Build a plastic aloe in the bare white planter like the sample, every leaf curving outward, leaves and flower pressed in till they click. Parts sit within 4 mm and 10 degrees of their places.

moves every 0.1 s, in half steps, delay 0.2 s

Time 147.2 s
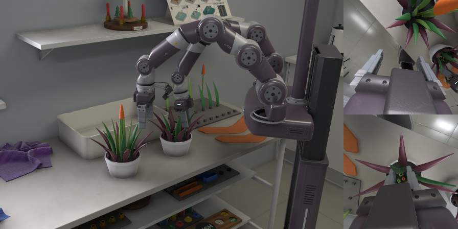C523 R523692680521597491463499407033e553581689 L479662614500600500520500598094e538567610

R503484500
R502468504500504500500
R506450520500518500500
R511440538500532500500
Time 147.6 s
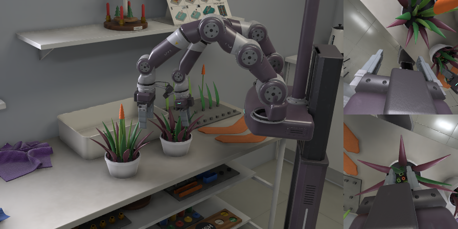C523 R523689680520598491462499408033e554579690 L479662614500600500520500598094e538567610

R519448562500552500500
R525462581500570500500
R526476593500578500500
R527488594501578499500
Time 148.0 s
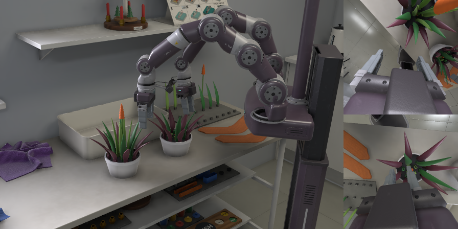C523 R527678693515598484430499428033e562569699 L480662614500600500520500598094e538567610

R527496594501580499500
R527498594501582499500
R529500595501582499500
R529502595501580499503
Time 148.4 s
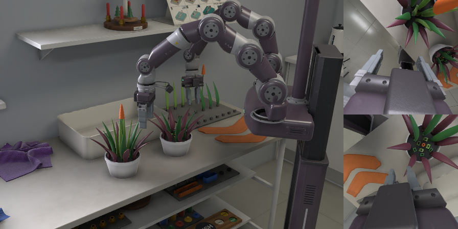C523 R532677713503597478402499481033e570565712 L479662614500600500520500598094e538567610

R529502595501582499500
R526502595503582500500
R527502597503584500500
R529502595501582499500
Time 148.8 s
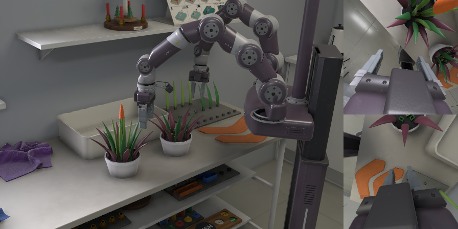C523 R538677734490597480409499542036e576565723 L479662615500600500520500598094e538567610

R529502595501582499500
R529502595501584499500
R527502597501584499503
R527502597501584499500
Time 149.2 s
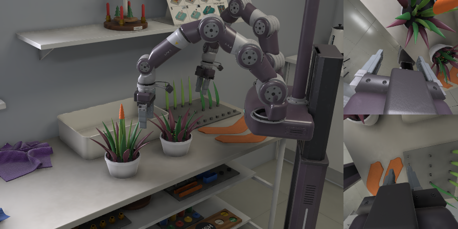C523 R544677754481597489451500587036e582565731 L479662615500600500520500598094e538567610

R527502597501584499500
R527502597501584499500
R526504595501582499500
R526506595501582499500
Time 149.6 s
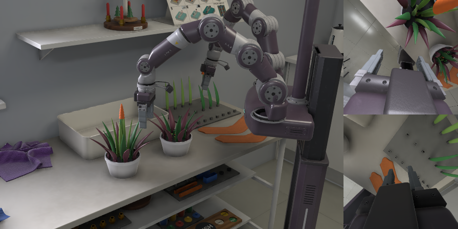C523 R550678776479598502513501599039e585567739 L479662615500600500520500598094e538567610

R526510598503582500500
R524516597503576500500
R518526589501558499500
R511534573501536499500
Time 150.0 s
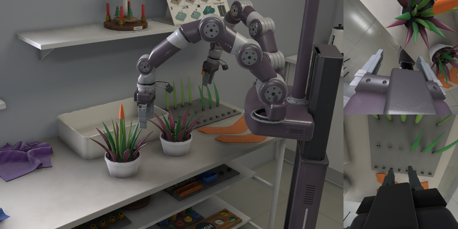C523 R555680797484598513567501575039e586573749 L479662615500600500520500598094e538567610

R504534545503516500500
R498528520
R497516506
R499506499
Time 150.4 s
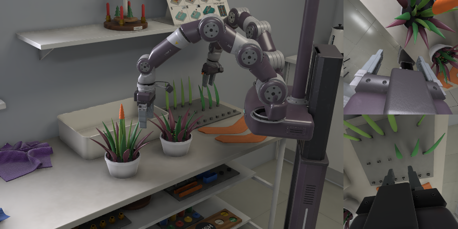C523 R556688808487598516578500563039e585581756 L479662615500600500520500598094e538567610

hold
hold
hold
R501498499500502500500
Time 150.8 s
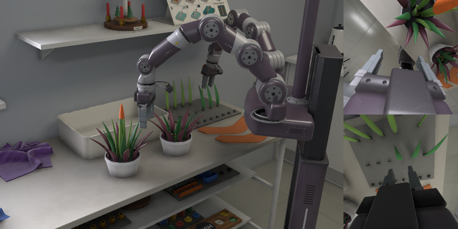C523 R556689808487598516578500563039e584582756 L480662615500600500520500598094e538567610

hold
R500508500
R496522504
R490546510
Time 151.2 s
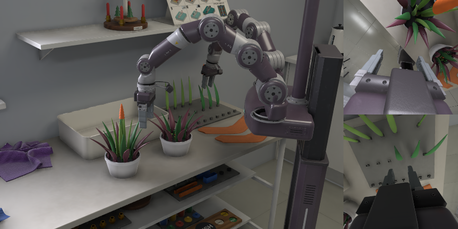C523 R555690808487598516578500562039e584583756 L480662615500600500520500598094e538567610

R486564515
R486570517
R488564516
R490544510
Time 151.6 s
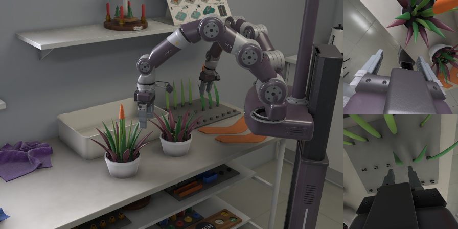C523 R553703812487598516578500562039e581595761 L479662615500600500520500598094e538567610

R494522503
R499508499
hold
hold
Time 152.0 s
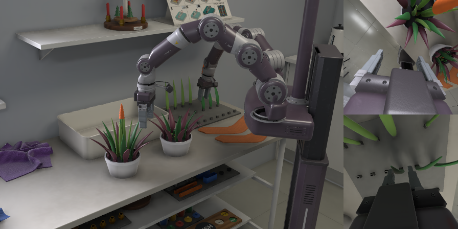C523 R551709814487598516578500562039e579602763 L480662615500600500520500598094e538567610

R501498499500500500461
hold
hold
hold
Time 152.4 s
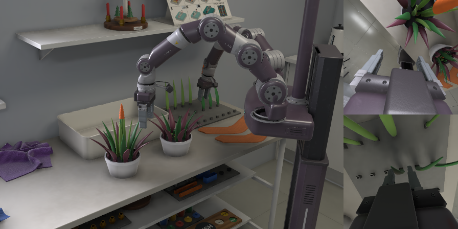C523 R551710814487598516578500562021e579602763 L479662615500600500520500598094e538567610

R501496499
R503494497503500503500
R503488497504500504500
R503480497
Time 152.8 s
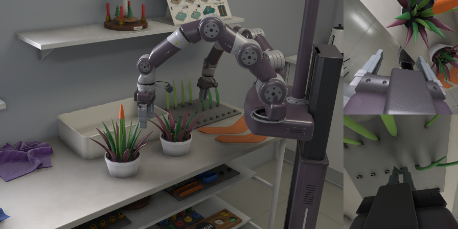C523 R551709813487598517578500562016e580602763 L479662615500600500520500598094e538567610

R503474497
R501470499
R501470499
R501472499
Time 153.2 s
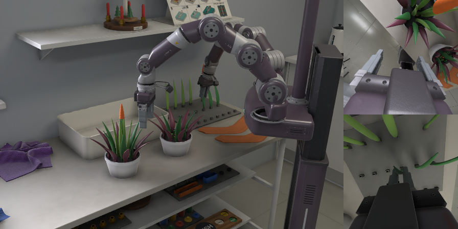C523 R551705813486597518578500562016e580597762 L479662615500600500520500598094e538567610

R500480497
R501488499
hold
hold
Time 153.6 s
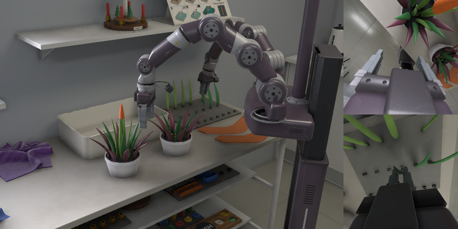C523 R551701813486597518578500562016e581594761 L480662615500600500520500598094e538567610

hold
hold
hold
R500496494
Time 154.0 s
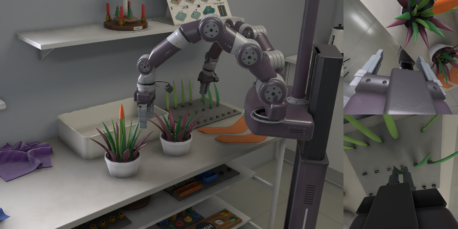C523 R551701813486597518578500562016e581594761 L479662615500600500520500598094e538567610

hold
hold
hold
R500482494
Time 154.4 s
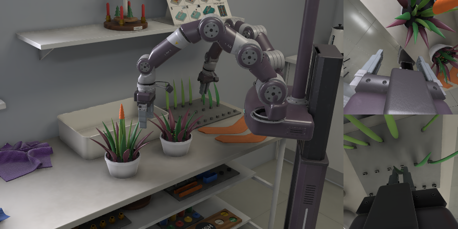C523 R551701813486597518578500562016e581594761 L479662615500600500520500598094e538567610

R497468486
R484456458500496500500
R471450429500494500500
R462454406500490500500
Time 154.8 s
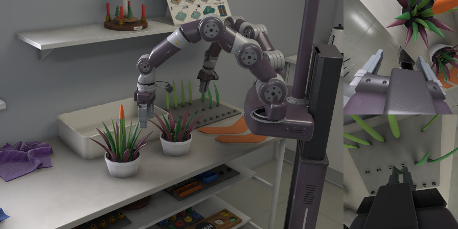C523 R549695809485597518578500563016e580588757 L480662615500600500520500598094e538567610

R457464394499486499500
R455472387499486499500
R454474385497486500500
R454476385497484500500
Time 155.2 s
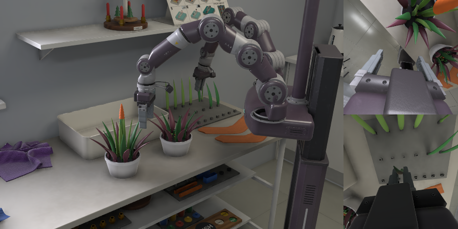C523 R540687787485597517572499569016e575576744 L479662615500600500520500598094e538567610

R454478385497484500500
R454478385499486501500
R454476385499486501500
R454478383497484500500
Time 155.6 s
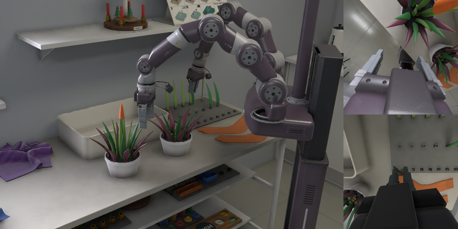C523 R530682763483597515564499577016e570570730 L479662615500600500520500598094e538567610

R452478384499484499500
R454478385499484499500
R454480383499484501500
R455480384499484501500
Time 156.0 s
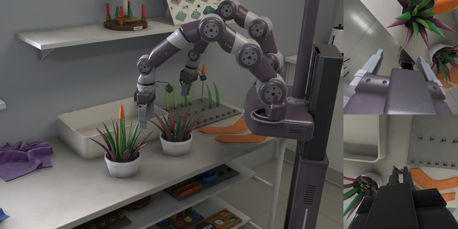C523 R519678739482597513555498584016e567566715 L479662615500600500520500598094e538567610

R455478387497486500500
R454480385497486500500
R452486384497484500500
R455496387499486501500
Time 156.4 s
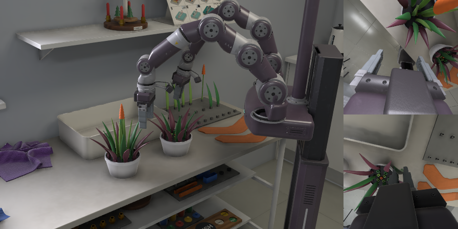C523 R510674717481597512546499589016e565565705 L479662614500600500520500598094e538567610

R458508392499488501500
R469528419497492500500
R481542450497496500500
R492542476499498501500
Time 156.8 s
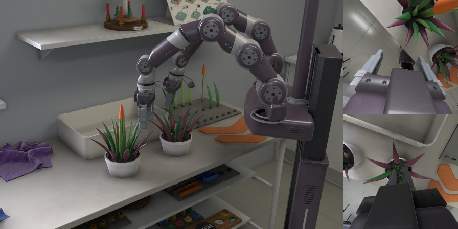C523 R500676692480598509537499593016e559570691 L479662614500600500520500598094e538567610

R498534493
R501520501
hold
hold
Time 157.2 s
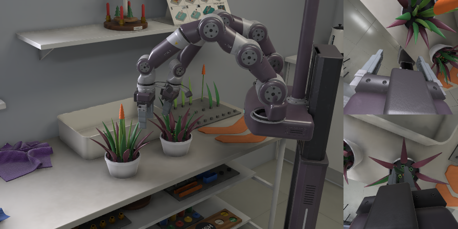C523 R498683689480598509537499593020e555575689 L479662614500600500520500598094e538567610

R503498500
hold
hold
hold
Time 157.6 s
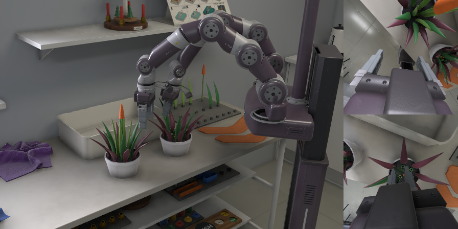C523 R498683689480598509537499593022e555575689 L479662614500600500520500598094e538567610

hold
R503498503
R503500506
hold
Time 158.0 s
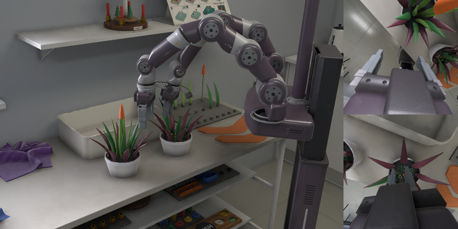C523 R498683689480598509537499593022e555575689 L479662614500600500520500598094e538567610

hold
hold
R503510503
R500524506
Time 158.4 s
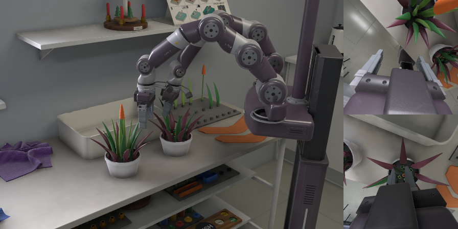C523 R498684690480598509537499593022e555575689 L479662614500600500520500598094e538567610

R500526506
R503522503
R504518501500500500500
R503514500e486508500 Le497504500
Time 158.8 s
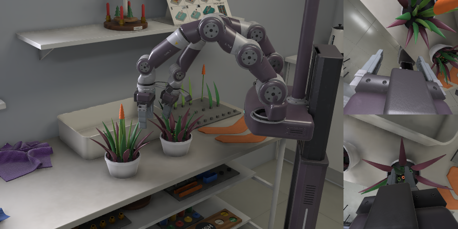C523 R498689691480598509537499593022e553579690 L479662614500600500520500598094e538567610

R501510501
R503510503
hold
hold
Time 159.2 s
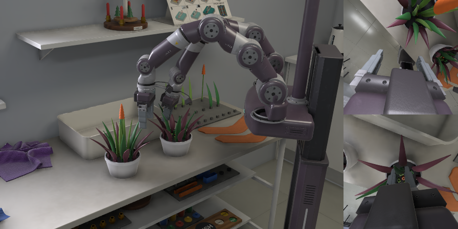C523 R498692691480598508537500593022e551580690 L479662614500600500520500598094e538567610

hold
R504504501
R504512501
R501516501
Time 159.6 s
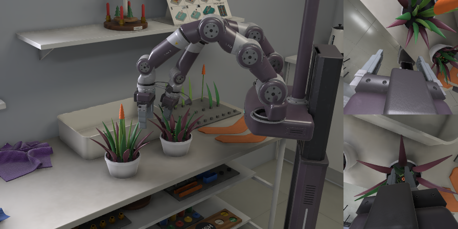C523 R498692691480598508537500593022e551580690 L479662614500600500520500598094e538567610

R503516503
R503516503
hold
hold
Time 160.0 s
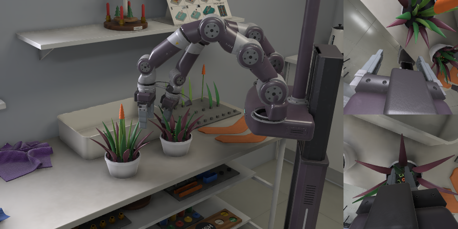C523 R498693691479597509537499593022e550582689 L480662614500600500520500598094e538567610

R503506503
R503500503499500499511
R503498503
hold
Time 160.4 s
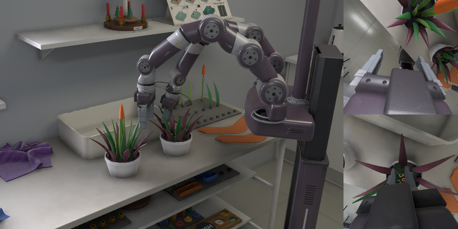C523 R498693691480598508537500593033e550581689 L479662614500600500520500598094e538567610

hold
R504492498
R503480500
R503466503
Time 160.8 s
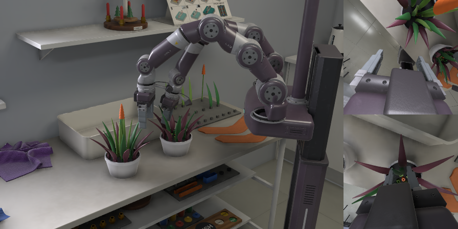C523 R498693691480598508537500593033e550581690 L479662614500600500520500598094e538567610

R512450511
R526442522500502500500
R550448546500506500500
R574460570501510499500
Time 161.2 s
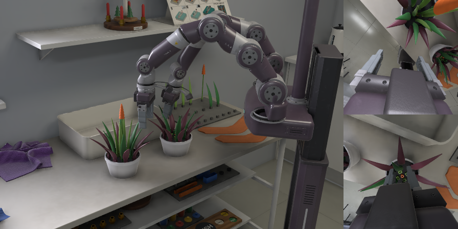C523 R501683693480598508537500593033e556573691 L479662614500600500520500598094e538567610

R588474582501512499500
R592484586500514500500
R593492588499514499500
R593496588500514497500
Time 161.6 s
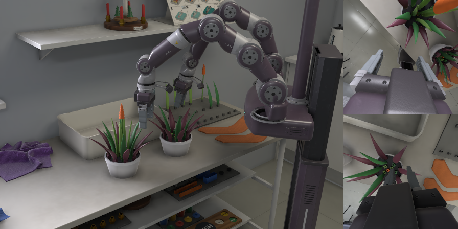C523 R518677709480597510545500589033e567563700 L480662614500600500520500598094e538567610

R592498592501514499500
R588500596501514499503
R583500602501514499500
R574498605501514499500
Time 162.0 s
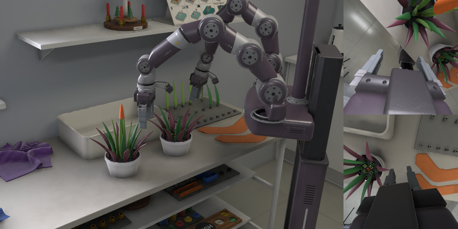C523 R538677728481598511553501585036e576558711 L479662614500600500520500598094e538567610

R566496603503514497500
R556496599501512499500
R550494604500512500500e537508554 Le500500500
R550494616499512499500e544514555
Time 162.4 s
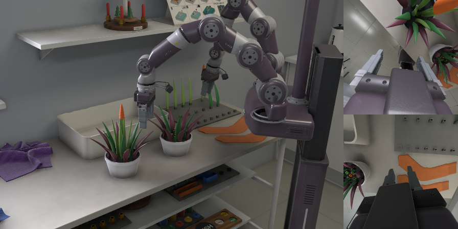C523 R551677749483598514562499579036e580556725 L479662615500600500520500598094e538567610

R552498623500512500500
R545502624501514499500
R537504625501514499500
R532504623503514500500
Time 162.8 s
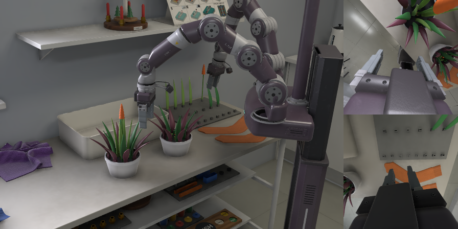C523 R560676774484598513568501573036e588560737 L480662615500600500520500598094e538567610

R528508622503514500500
R525514622501514499500
R522526614501512499500
R515540599503508500500
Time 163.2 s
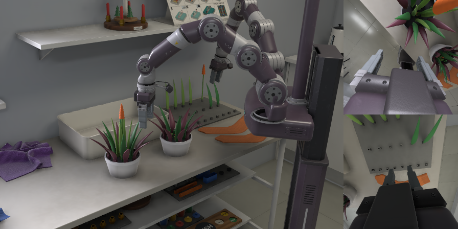C523 R566678801486598514575501566036e591569751 L479662615500600500520500598094e538567610

R507544569
R500536535503502500500
R496524513
R499512501
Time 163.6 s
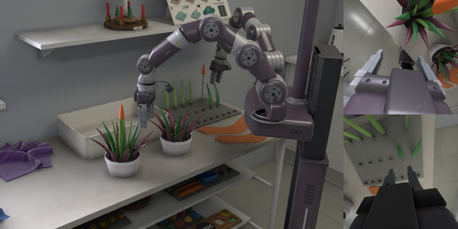C523 R567687817487598515578501563036e591582761 L479662615500600500520500598094e538567610

hold
hold
hold
hold
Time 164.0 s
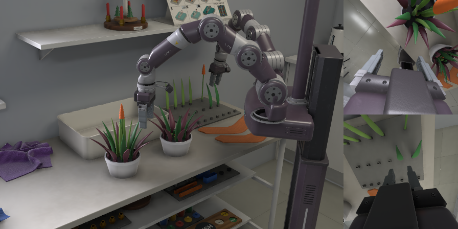C523 R567689817487598516578500563036e591584762 L480662615500600500520500598094e538567610

hold
R500498494
hold
hold
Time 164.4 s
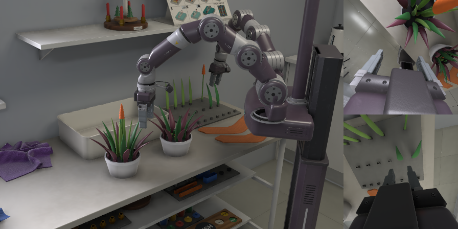C523 R567689817487598516578500563036e591584762 L479662615500600500520500598094e538567610

hold
R500508500
R496522504
R492544512
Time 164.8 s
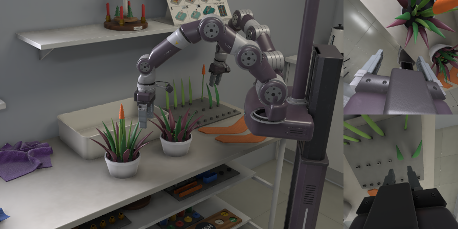C523 R567690817487598516578500563036e590584762 L480662615500600500520500598094e538567610

R489564515
R488570516
R486562515
R490542510
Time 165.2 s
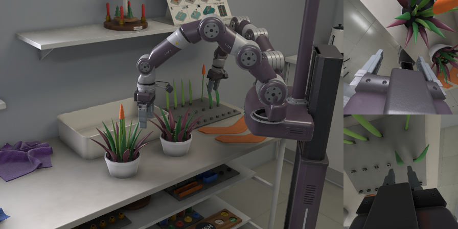C523 R564702821487598515578501563036e588596767 L479662615500600500520500598094e538567610

R496522504
R500508500
hold
hold
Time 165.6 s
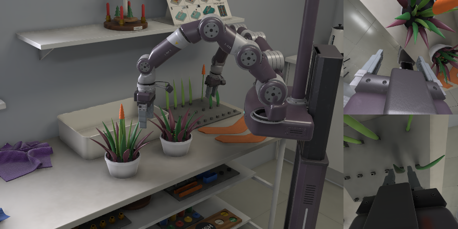C523 R563709823487598516578500563036e587603769 L479662615500600500520500598094e538567610

R500496497501500499464
hold
hold
hold
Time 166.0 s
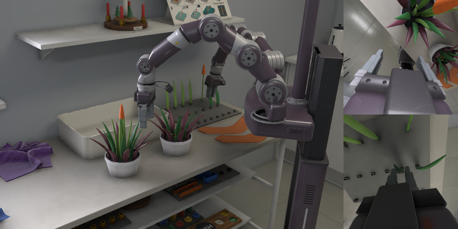C523 R563709823488598516578499563019e586603768 L480662615500600500520500598094e538567610

hold
R501494499503500503500
R503490497
R503482497503500503500
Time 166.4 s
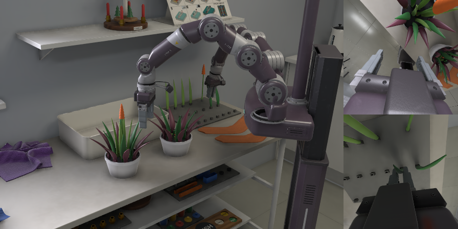C523 R563709822487598517578499563016e587602768 L480662615500600500520500598094e538567610

R503474497
R501468499
R501468499
R501472499
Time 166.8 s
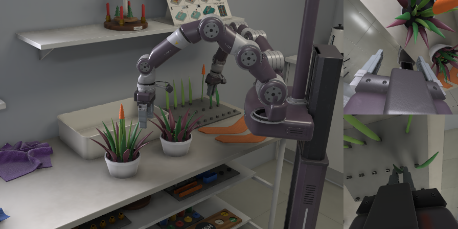C523 R563704822486597518578500563016e587598767 L480662615500600500520500598094e538567610

R501480499
R501488499
hold
hold
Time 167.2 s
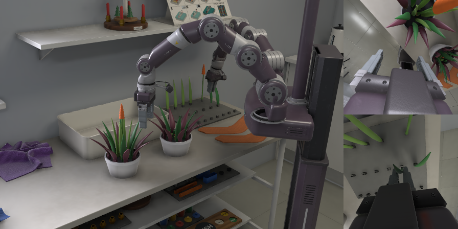C523 R563700823486597518578500563016e588595766 L480662615500600500520500598094e538567610

R501484496
R501468487500502500500
R499454460500508500500
R498446432499516501500
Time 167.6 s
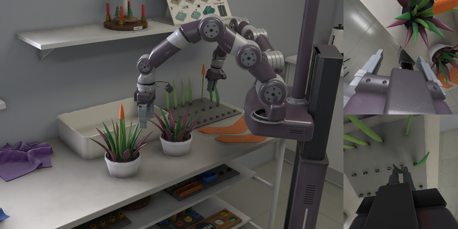C523 R563697822486597518578500562016e588592765 L479662615500600500520500598094e538567610

R498450408497526500500
R499460392499536499500
R498468385499540499500
R496474384497540500500
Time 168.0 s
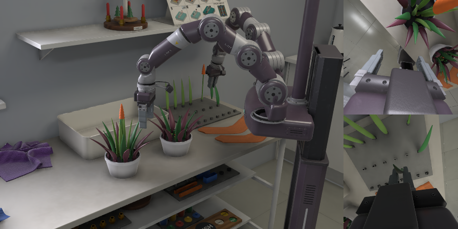C523 R562687803490597521589499546016e586576754 L480662615500600500520500598094e538567610

R496480384497540500500
R495482380499540501500
R489482380499540501500
R483482380497542500500
